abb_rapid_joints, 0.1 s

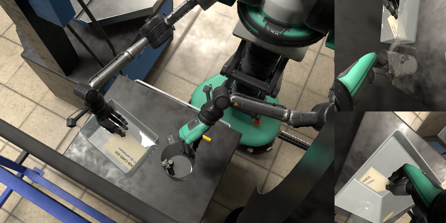R joints 63 31 -17 44 54 -98 87, 625 -327 817, 7 86 -51, -5 -51 -86, 0, tips 15 43 125, 21 52 125, 3 52 125, -12 45 120, -27 50 109. L joints 79 13 -78 92 31 -76 16, 572 -65 883, 37 36 -86, -64 76 4, 0, tips 17 -43 123, 21 -55 124, 3 -50 124, -12 -49 121, -28 -52 109. Torso joints 210. Camera 830 8 1826, -33 -21 -92, -48 88 -3
T_ROB_R: MoveAbsJ [63.3,30.5,-17.1,44.3,54.0,-98.3,87.0], vmax, fine, tool0;
T_ROB_R: g_MoveTo 0.0;
T_ROB_R: Set_thumb [15.3,42.6,124.6];
T_ROB_R: Set_index [20.7,52.4,125.0];
T_ROB_R: Set_middle [3.5,52.5,124.8];
T_ROB_R: Set_ring [-11.9,44.5,119.9];
T_ROB_R: Set_little [-27.3,49.6,109.5];
T_ROB_L: MoveAbsJ [78.9,13.4,-77.5,92.2,30.5,-76.0,16.4], vmax, fine, tool0;
T_ROB_L: g_MoveTo 0.0;
T_ROB_L: Set_thumb [17.2,-42.7,122.6];
T_ROB_L: Set_index [20.8,-55.5,124.4];
T_ROB_L: Set_middle [2.6,-50.0,124.3];
T_ROB_L: Set_ring [-12.0,-49.0,120.7];
T_ROB_L: Set_little [-28.0,-51.6,109.3];
Set_torso [209.5];

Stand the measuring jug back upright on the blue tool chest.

T_ROB_R: MoveAbsJ [63.0,30.6,-17.0,44.6,54.1,-98.4,87.2], vmax, fine, tool0;
T_ROB_R: Set_thumb [18.6,69.6,111.6];
T_ROB_R: Set_index [19.4,33.4,115.2];
T_ROB_R: Set_middle [4.4,44.3,120.8];
T_ROB_R: Set_ring [-11.9,45.2,120.5];
T_ROB_L: MoveAbsJ [78.0,10.9,-77.8,93.2,27.3,-81.8,23.5], vmax, fine, tool0;
T_ROB_L: Set_thumb [11.0,-76.4,101.7];
T_ROB_L: Set_index [19.5,-35.5,114.3];
T_ROB_L: Set_middle [5.5,-36.9,116.2];
T_ROB_L: Set_ring [-11.4,-46.5,119.0];
